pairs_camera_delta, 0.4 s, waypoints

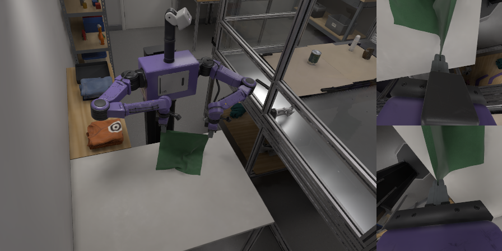R -147 26 1627, -7 71 70, -10 69 -71, 2. L 133 59 1616, -8 71 70, 10 -69 71, 2. Base. Camera 1329, 7 -71 -70

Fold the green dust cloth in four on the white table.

R: position x=+1 y=+0 z=+23 rotation rx=+0.2 ry=-0.1 rz=+0.2 grip=-2 | L: position x=+2 y=-2 z=+22 rotation rx=+0.1 ry=+0.1 rz=-0.1 grip=-2 | base forward=+0 left=+0 turn_left=+0.0
